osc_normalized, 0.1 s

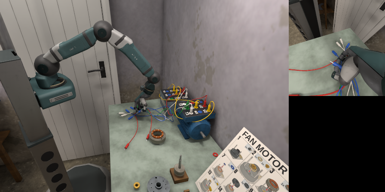R 416 -302 62, -34 -40 -85, -8 91 -40, 0, tips 16 36 105, 20 57 108, 6 45 62. Base. Camera -112 -967 657, 56 67 -49, 75 -66 -3

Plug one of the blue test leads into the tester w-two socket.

[0.036, -0.001, 0.021, -0.064, -0.088, -0.019, 1.00, 0.000, -0.012, 0.011, -0.002, 0.011, 0.013, 0.000, 0.000, 0.000, 0.000, 0.000, 0.000]
